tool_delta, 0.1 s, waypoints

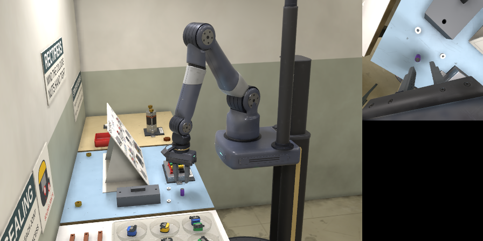R -15 706 1424, -1 100 -1, -89 -1 45, 36. Base. Camera 771, -1 31 95, 100 2 0

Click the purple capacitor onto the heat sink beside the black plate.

R517489512501500506498 B500500501
